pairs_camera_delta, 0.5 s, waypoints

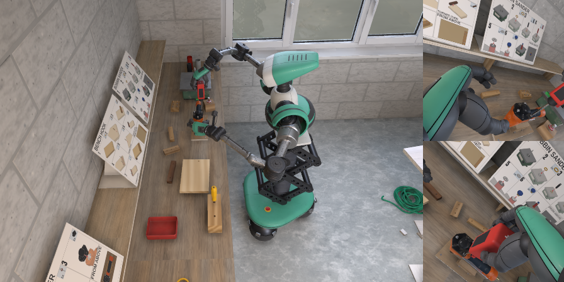R -65 -309 1946, 4 74 67, -98 17 -13, 35, tips 18 21 124, 20 72 126, 4 71 125, -13 68 121, -28 68 109. L -68 -110 1842, 0 -32 95, 100 -1 -1, 70, tips 15 -5 124, 24 -89 125, 6 -90 125, -10 -40 66, -22 -39 60. Base. Camera 2256, -3 -73 -69

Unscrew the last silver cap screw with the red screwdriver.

R: position x=-1 y=+8 z=+8 rotation rx=+0.3 ry=+0.4 rz=-0.4 grip=-15 thumb thumb_x=+2 thumb_y=+41 thumb_z=-16 index index_x=+0 index_y=-23 index_z=-7 middle middle_x=+1 middle_y=-12 middle_z=-4 ring ring_x=+1 ring_y=-4 ring_z=-1 little little_x=+0 little_y=+0 little_z=+0 | L: position x=-2 y=+1 z=+1 rotation rx=+0.1 ry=+0.1 rz=+0.0 grip=-1 thumb thumb_x=+0 thumb_y=-1 thumb_z=+0 index index_x=+0 index_y=-1 index_z=+0 middle middle_x=+0 middle_y=+0 middle_z=+0 ring ring_x=+0 ring_y=+0 ring_z=+0 little little_x=+0 little_y=+0 little_z=+0 | base forward=+0 left=+0 turn_left=+0.0
